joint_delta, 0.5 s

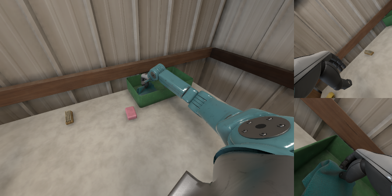R joints 52 45 -23 69 35 -56 20, 664 -491 52, 17 -5 -98, 94 -28 18, 4, tips 9 40 123, 21 57 125, 5 62 126. L joints 76 68 -62 122 48 -51 43, 564 240 194, 35 -12 -93, -87 32 -37, 39, tips 15 -20 124, 21 -74 125, 4 -74 125. Torso joints 242. Base. Head -42 40. Camera 158 -57 506, 57 -51 -64, -67 -74 0

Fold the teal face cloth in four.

R556458484385497549448496t508516494i499489495m500493497 L500500500500500500500499t500500500i500500500m500500500 B500500500
